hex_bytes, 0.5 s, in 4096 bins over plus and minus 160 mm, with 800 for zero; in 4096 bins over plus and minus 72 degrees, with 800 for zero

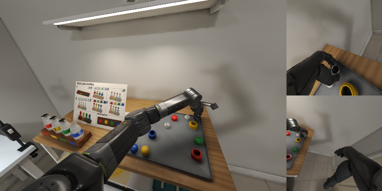R 372 102 111, 0 100 0, 64 0 77, 96, tips 15 -12 123, 21 106 124, 4 106 125, -13 107 122, -28 104 102. L 312 475 518, 0 100 0, -72 0 -70, 28, tips 15 -25 124, 24 -68 125, 6 -68 125, -9 -41 60, -21 -40 54. Base. Camera 509, -4 49 87, 100 8 0

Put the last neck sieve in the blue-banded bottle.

7FC8018018008008000008008008008008008008008008008008008008008008007988956117FE7FF7DCDB88008008008017F38098008008007FF7FA7F27FA7EF7DF800800800
